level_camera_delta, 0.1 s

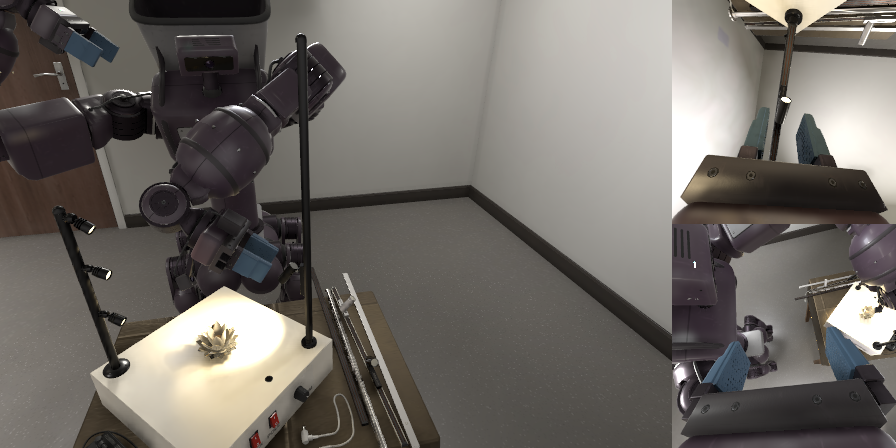R -471 61 859, 77 63 13, 18 -2 -98, 94. L -120 355 542, 85 52 -9, 11 0 99, 36. Camera 599, 0 46 89, 100 0 0

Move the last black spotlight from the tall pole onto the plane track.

R500500500 L499501497501501498500
